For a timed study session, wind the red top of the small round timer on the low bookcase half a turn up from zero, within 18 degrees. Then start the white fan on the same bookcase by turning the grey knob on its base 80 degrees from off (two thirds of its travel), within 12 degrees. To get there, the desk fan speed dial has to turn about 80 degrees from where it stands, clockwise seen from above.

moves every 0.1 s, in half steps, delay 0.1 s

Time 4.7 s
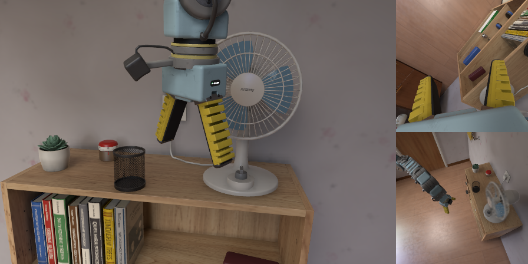C514 R498533356500599510429493570092e446473329

hold
R501500504502490496500
R499502511503474490500
R496504521501458484500e473524521
R495506526498446481500e467516526
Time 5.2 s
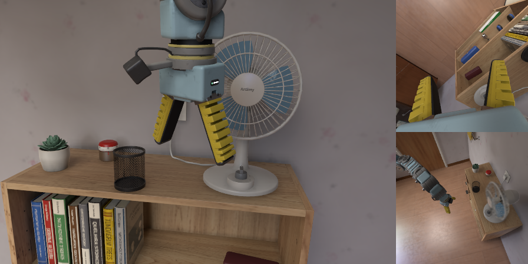C514 R498533358503599512420495559092e444475330

R495508529499440478500
R494508528497438477500e466538521
R492510526496438478500
R492508529494438479500
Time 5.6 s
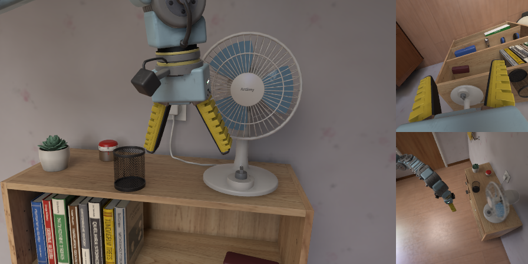C514 R497535364513598514402510517092e437480335

R492510529491438479500
R491514527493438480500
R491512527491438482500
R490514526489438483500e458474527
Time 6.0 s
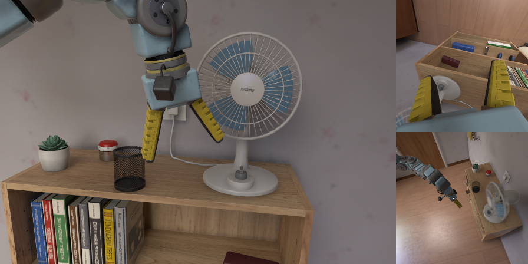C514 R495537370520596517408525469092e433490336

R488512527489438483500
R478516530488430481500
R481518522485434481500e470512510
R486512524487438483500
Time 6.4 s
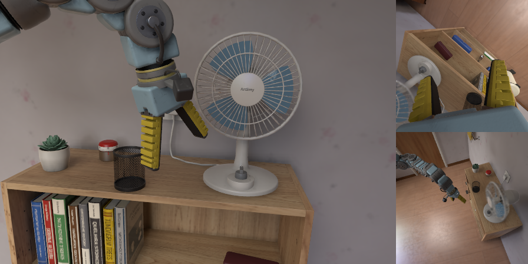C514 R492540375524595519438531428092e427491340

R481510527487438483500
R483516518485438484500
R481512522486438485500e490522503
R482516519483438485500e486518505
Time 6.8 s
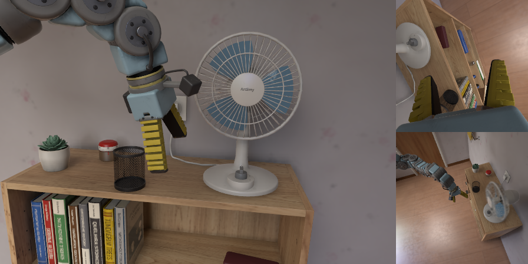C514 R488542381526594522483527405092e423496341

R477514520483438485500
R477512520486438485500
R479512519486438485500
R478514517485438487500e493520498
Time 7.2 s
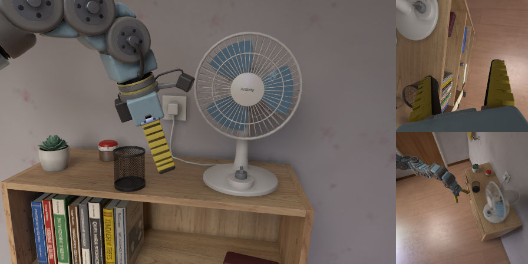C514 R483545385527594523532514406092e421502341

R477512516485438487500e492516499
R473512514485438487500
R473512511485438487500e495522491
R471510512485438487500e492516493
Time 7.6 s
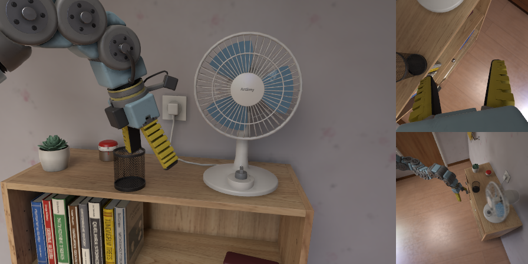C514 R478548388525594524573498431092e420507340

R471508512486438485500e500522490
R470512508486438485500e505526486
R468512504486438488500e497514490
R468506507486438488500e499512488
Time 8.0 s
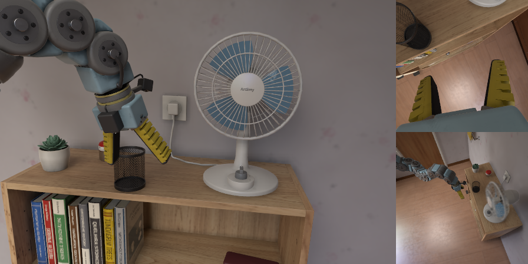C514 R471550391524594526595483474092e419512337

R465508507485438487500e503520488
R466510501486438485500e503520485
R463506501487438487500e501514482
R463506498487438487500e500510480
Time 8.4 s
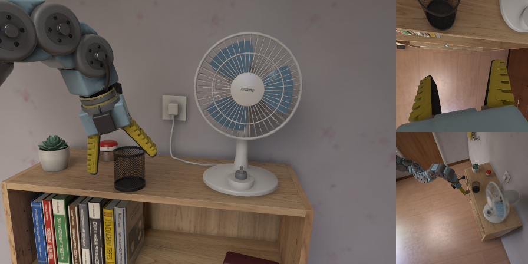C514 R463551392522594527593471523092e419516334

R464506500487444487500e495508484
R469504499490452490500e492500486
R476502498492464493500e491496489
R485502497494476495500
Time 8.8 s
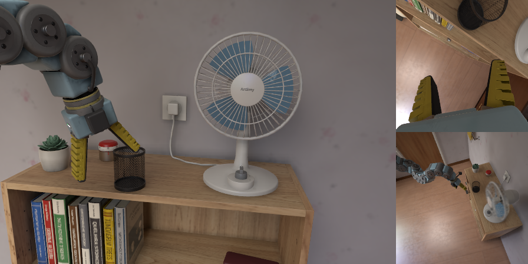C514 R456552391520594527573467560092e418518330

R489500499496486498500
hold
R502500499500498500500
hold
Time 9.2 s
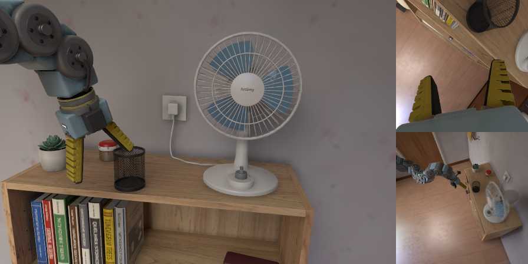C514 R454552391519594527566467567092e418518329

hold
B503500501
B513500505
B525500511
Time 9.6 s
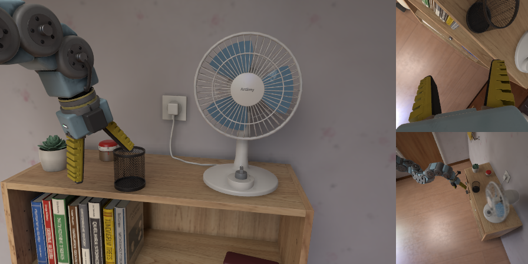C514 R454552392519594527566467568092e418518330

B537500516
R498500501 B547499520
B555498523
B560497525
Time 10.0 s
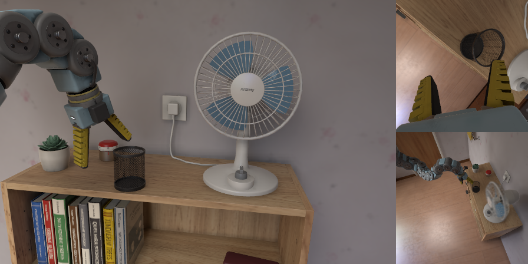C514 R448552415518594528562467571092e416518348

B562496526
B562494526
B559493526
B554493524
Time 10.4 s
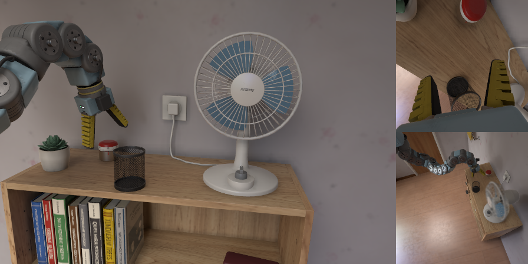C514 R438552451516594530556467576092e412518380

B547493520
B537494516
B526495511
B514497506
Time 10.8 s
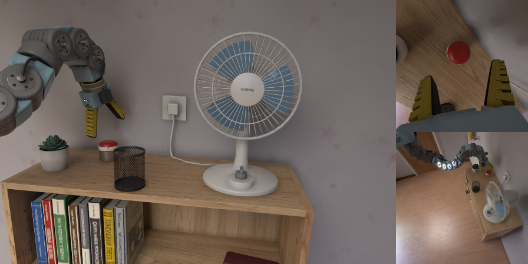C514 R431552475514594530552467579092e408518406

hold
hold
hold
hold
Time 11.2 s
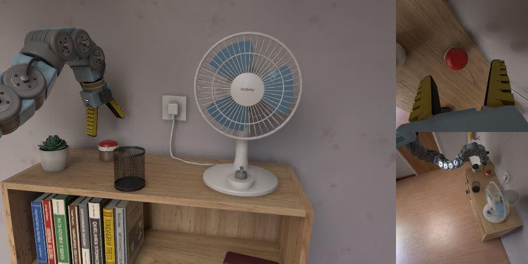C514 R430552477514594530551467579092e407518410

hold
R501508504492498503485e474484525
R500516510484496505500e449472552
R497518512480496507500e444466568
R495522509478496507500e452466575
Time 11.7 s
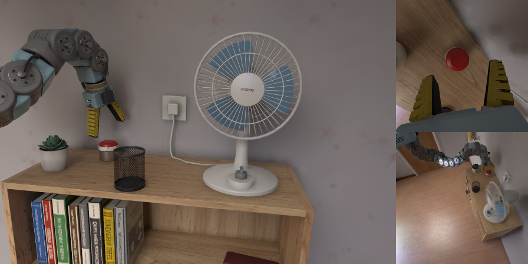C514 R431554478511596525551473582081e402515415

R492524509476496508500e468466573
R494528512476494508500e482466569
R496532511476494508500e493462563
R498534507484496505500e493464546
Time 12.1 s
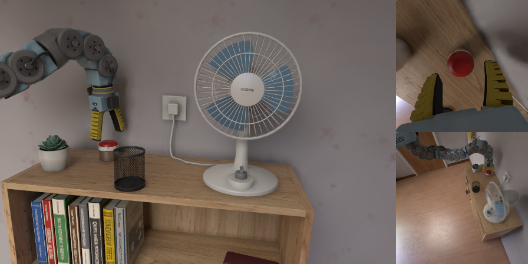C514 R429562481501600506549494587077e395505434

R501536504493498500500e490476523
R497534500e489492509
R500522500e490494503
R499512498
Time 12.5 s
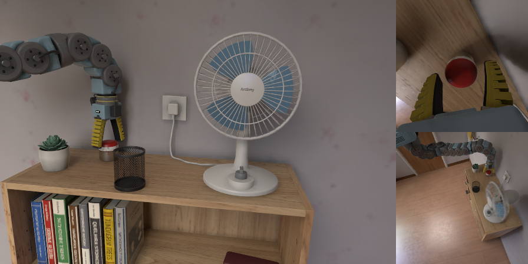C514 R429569482500600499547501588077e394501438

R500500503
hold
R500500500500500500469
R500500500
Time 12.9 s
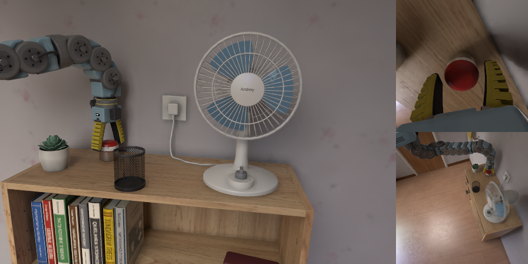C514 R429570482500600500548500588077e393501437

hold
hold
hold
hold
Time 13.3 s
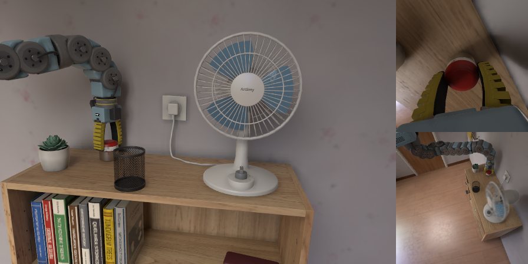C514 R429570482500600500548500588058e393501438

hold
R500506500e498494504
R500512500500504500500e498484504
R499512498500520500500
R499512496500540500500
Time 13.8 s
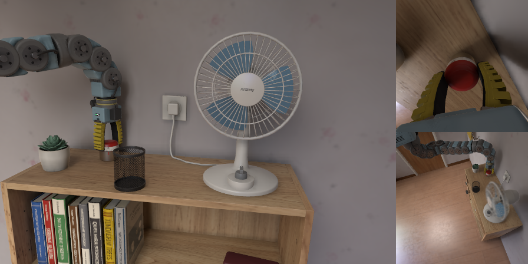C514 R429570482500600500549500587058e393499438

R500512497500562500500
R500512497500576500500
R500512497500582500500
R499512498500582500500
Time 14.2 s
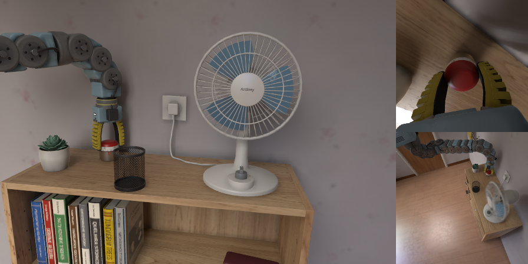C514 R429570482500600500581500559058e393497438

R498512497500584500500
R498512497500584500500
R498512497500582500500
R500512497500582500500
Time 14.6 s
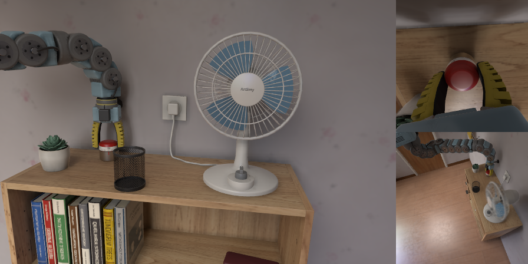C514 R429570482500600500600500500058e393496438

R500512497498582501500
R498512497498584501500
R498512497500584500500
R498512497500582500500
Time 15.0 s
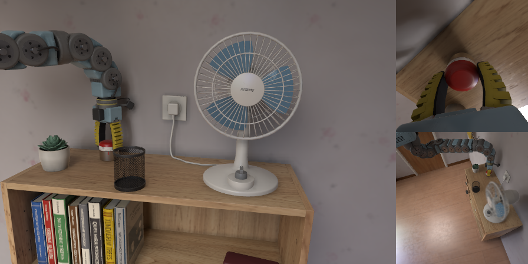C514 R429570482500600500576500435058e393496438

R498512497500582500500
R498512497500584500500
R499512498500584500500
R499512498500582500500
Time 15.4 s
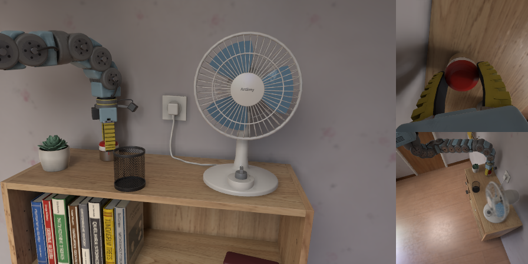C514 R429570482500600500531500405058e393496438

R498512497500582500500
R498512497501580502500
R498512497501570502500
R499510498500554500500
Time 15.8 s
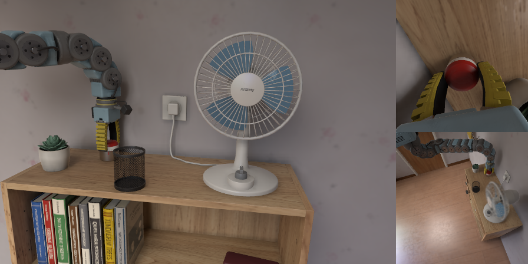C514 R429570482500600500470500405058e393496438

R499506498500530500500
R499504498500510500515
R499502498
hold
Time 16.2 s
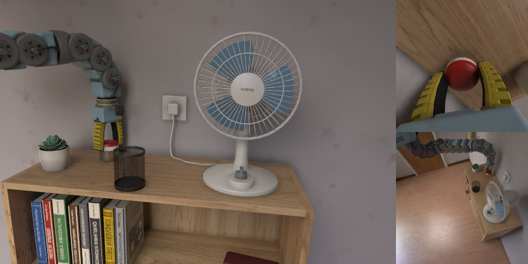C514 R429570482500600500447500415059e393496438

hold
hold
hold
R500478500
R502452499500498500500
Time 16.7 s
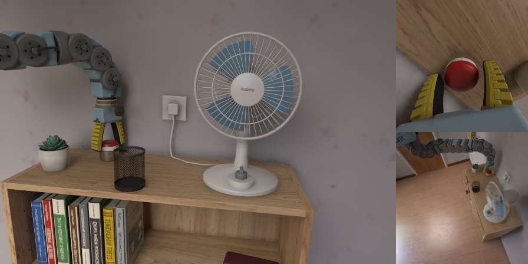C514 R429570482500600500447500415074e393496438

R513432490502492499500
R527428476500484497500
R547438459500474497500
R563452447501466494500
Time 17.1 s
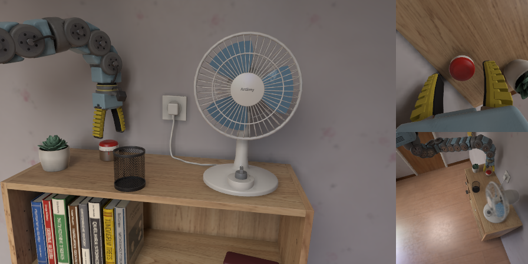C514 R432557479501600501452502412074e393490436

R568462440500462493500
R568468440500460493500
R571474438498460494500
R571476435498458494500
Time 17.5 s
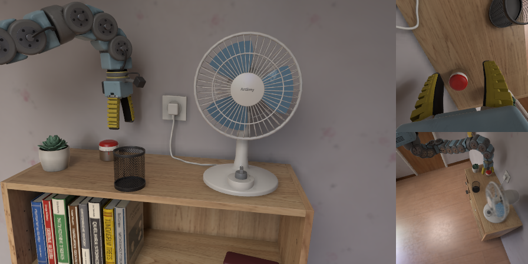C514 R446547467505600504478505402074e399489428

R573478434500458493500
R576480434498458491500
R574480435498456491500
R573484434498456491500e527460469
